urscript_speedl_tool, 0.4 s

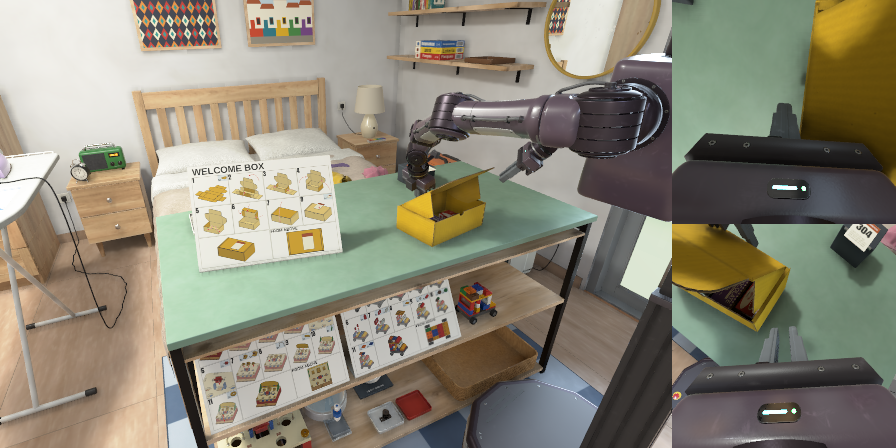R 546 447 1199, -51 77 38, 37 -21 91, 14. L 286 546 1253, 17 92 35, 57 20 -80, 0. Base. Camera 613, -1 45 89, 100 2 0

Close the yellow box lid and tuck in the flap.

speedl(in_tool([0.006, -0.068, -0.094, 0.70, -0.30, -1.10]), a=5) # right
rq_move(248) # right
speedl(in_tool([-0.004, -0.001, 0.007, 0.00, 0.00, 0.00]), a=5) # left
rq_move(255) # left
set_base([0.000, 0.000, 0.000])
